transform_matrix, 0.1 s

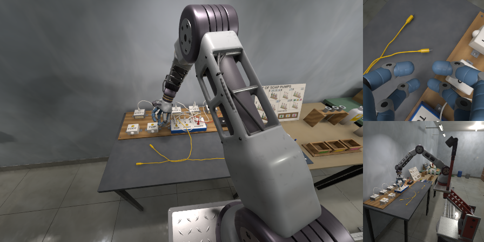R 752 267 167, -33 41 -85, 79 61 -1, 22, tips 18 -19 131, 18 19 130, -18 13 146, -18 -13 147. Base. Head -6 45. Camera 231 182 692, 71 -7 -70, -10 -100 0
matrix: -0.515 0.793 -0.326 0.752 0.682 0.609 0.405 0.267 0.520 -0.013 -0.854 0.167; gripper: 0.022; thumb: 0.018 -0.019 0.131; index: 0.018 0.019 0.130; middle: -0.018 0.013 0.146; ring: -0.018 -0.013 0.147
base: 0.000 0.000 0.000
head: -0.100 0.780

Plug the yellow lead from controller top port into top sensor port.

matrix: -0.411 0.842 -0.349 0.733 0.668 0.539 0.513 0.278 0.620 -0.022 -0.784 0.161; index: 0.018 0.020 0.131; middle: -0.018 0.014 0.145
head: -0.101 0.780
